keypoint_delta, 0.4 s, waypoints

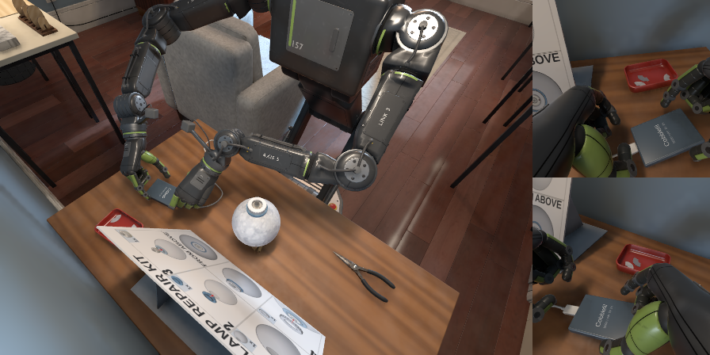R -281 655 451, 49 84 -23, -45 1 -89, 45, tips 15 7 125, 15 89 126, 7 43 72, -10 40 63, -21 39 57. L -205 649 410, -45 87 19, 40 0 92, 14, tips 17 -26 106, 17 -68 107, 6 -43 74, -10 -40 66, -21 -39 59. Base. Camera 699, 4 80 60, 100 -5 0

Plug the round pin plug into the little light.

R505472507505500510495500490t500492499i500506499m500500502r500500502l500500502 L504477499498500495502500504t500501500i500499500m500500500r500500500l500500499 B500500500
